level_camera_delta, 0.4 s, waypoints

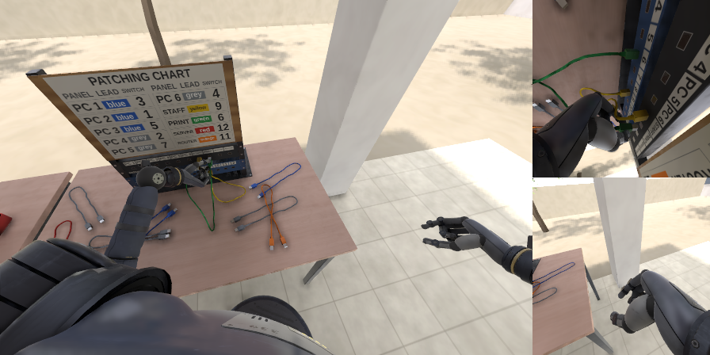R 443 469 196, -58 77 29, 45 0 90, 17, tips 15 25 124, 15 69 126, 6 43 74, -10 40 66, -22 39 60. L -229 503 494, 58 1 81, -3 -100 3, 3, tips 14 -33 124, 16 -58 126, 7 -45 65, -10 -43 58, -22 -41 52. Base. Head 18 50. Camera 1462, 0 76 65, 100 0 0

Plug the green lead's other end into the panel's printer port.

R500501500t500500500i500500500m500500500r500500500l500500500 L498499503488498497497t501492498i501509497m500501500r500500500l500500500 B500500500
